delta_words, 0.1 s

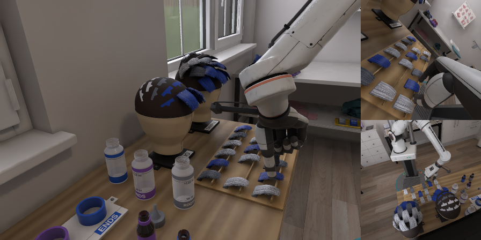R 232 382 560, 13 99 -7, 47 0 88, 26, tips 21 34 177, 22 100 178, 9 62 105, -14 57 94, -31 55 85. Base. Camera 449, -2 39 92, 100 4 0

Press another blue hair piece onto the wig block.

R right 3 down 20 away 8 cw 1 close 1t500499500i500499500m500500500r500500500l500500500
